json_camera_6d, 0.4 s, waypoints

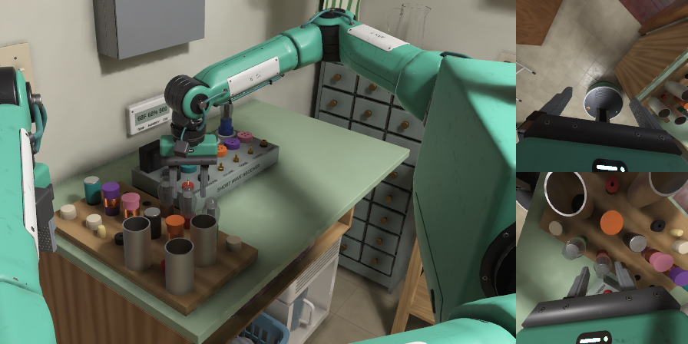R -145 40 1070, -6 87 48, -99 2 -17, 49. L -275 118 592, -6 87 48, 14 -47 87, 110. Base. Camera 1572, 6 -87 -49
{"right": {"position": [-0.145, 0.040, 1.070], "rotation": [0.158, 0.486, -0.859, -0.986, 0.023, -0.168], "gripper": 0.049}, "left": {"position": [-0.275, 0.118, 0.592], "rotation": [-0.988, -0.123, 0.094, 0.141, -0.473, 0.870], "gripper": 0.110}, "base": [0.000, 0.000, 0.000]}

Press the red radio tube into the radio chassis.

{"right": {"position": [-0.147, 0.065, 1.083], "rotation": [0.157, 0.486, -0.860, -0.986, 0.022, -0.168], "gripper": 0.049}, "left": {"position": [-0.275, 0.117, 0.592], "rotation": [-0.988, -0.124, 0.093, 0.141, -0.473, 0.870], "gripper": 0.110}, "base": [0.000, 0.000, 0.000]}
